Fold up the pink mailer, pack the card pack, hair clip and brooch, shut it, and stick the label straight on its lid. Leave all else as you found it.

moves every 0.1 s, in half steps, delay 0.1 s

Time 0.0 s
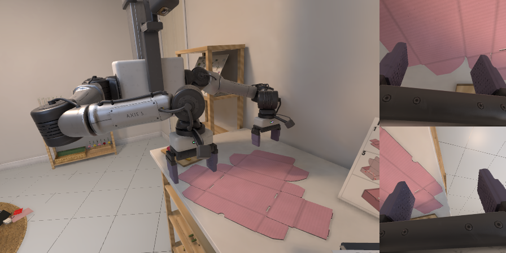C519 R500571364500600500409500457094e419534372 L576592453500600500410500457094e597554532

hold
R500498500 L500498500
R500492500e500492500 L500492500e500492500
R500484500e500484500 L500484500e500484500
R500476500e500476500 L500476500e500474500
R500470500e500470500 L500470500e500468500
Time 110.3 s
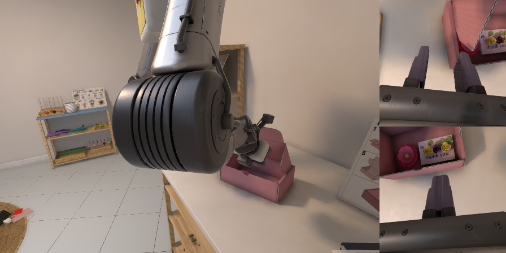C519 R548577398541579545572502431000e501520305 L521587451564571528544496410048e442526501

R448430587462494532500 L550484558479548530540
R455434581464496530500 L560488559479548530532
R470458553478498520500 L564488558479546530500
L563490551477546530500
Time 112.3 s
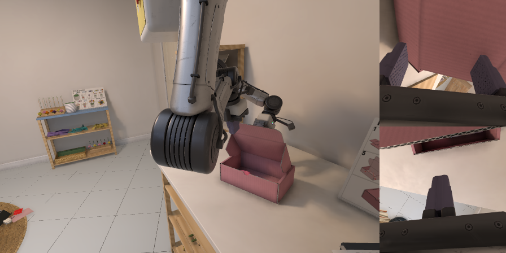C519 R536562415520596522574500433000e500534329 L569590450452570447453429448094e531518514

hold
hold
hold
R500500502
hold
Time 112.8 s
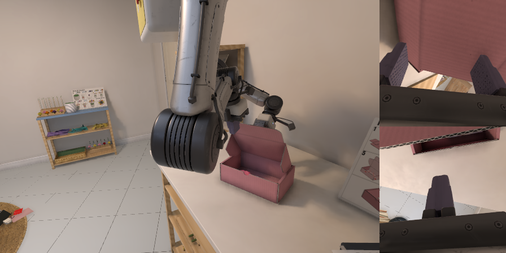C519 R536562415520596522574500433000e500534330 L569590450452570447453429448094e531518514

hold
hold
L489516489
L478532477500502500500
L473538471
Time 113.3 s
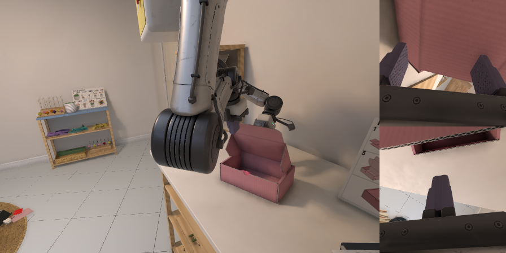C519 R536562415520596522574500433000e500534330 L567592449452570447453429448094e530520512

R502500500 L477536473500502500500
R513504513 L484528482
R523508527 L487518487
R526510533500502500500 L495508493
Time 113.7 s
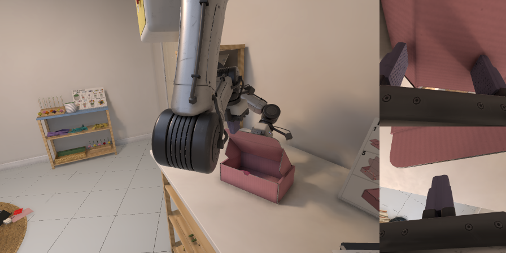C519 R538563417520596522574500433000e502535333 L563599444451570448452429449094e529522507

R523510529 L496504498
R507516509
R491522491502500498500
R482526482
